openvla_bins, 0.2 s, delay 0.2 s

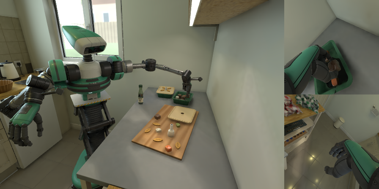R -423 172 562, 0 93 36, -10 36 -93, 40, tips 15 19 124, 21 74 125, 4 74 126, -12 75 122, -27 77 109. L 398 1 1248, 0 93 36, -44 33 -84, 19, tips 15 -23 124, 15 -69 126, 6 -45 64, -10 -42 58, -22 -41 52. Base. Camera 540, 0 -93 -36

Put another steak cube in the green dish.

128 128 128 128 128 128 106 128 128 128 128 128 128 128 128 128 128 128 128 128 128 128 127 144 134 128 126 127 10 128 128 128 128 128 128 128 128 128 128 128 128 128 128 128 128 128 128
